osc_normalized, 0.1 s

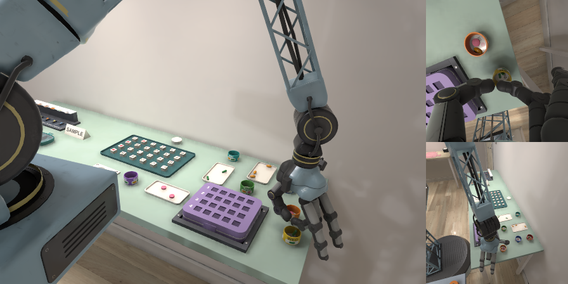R 477 -403 51, 0 0 -100, -56 -83 0, 2, tips 0 -16 158, 30 111 167, 0 9 160, -30 111 168. Camera -148 -350 552, 87 23 -44, 29 -96 6

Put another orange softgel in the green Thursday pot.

[0.144, 0.077, 0.057, 0.003, -0.001, -0.036, 0.80, 0.000, -0.021, 0.000, 0.000, 0.025, -0.019, 0.000, 0.022, 0.000, 0.000, 0.025, -0.019]
